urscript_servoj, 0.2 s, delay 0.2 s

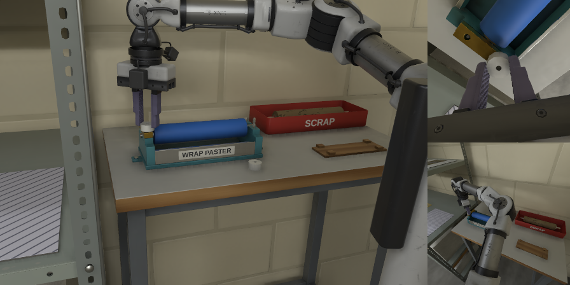R joints -17 112 -95 76 -67 89 112, 563 498 100, 0 1 -100, -32 -95 -1, 26. Torso joints 554. Camera -228 385 350, 94 -4 -35, -3 -100 3
servoj([-0.3043, 1.9606, -1.6647, 1.3335, -1.1712, 1.5618, 1.9502])
rq_move(195)
set_torso([0.554])

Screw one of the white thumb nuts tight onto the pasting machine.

servoj([-0.3030, 1.9461, -1.6537, 1.3326, -1.1746, 1.5718, 2.6315])
rq_move(169)
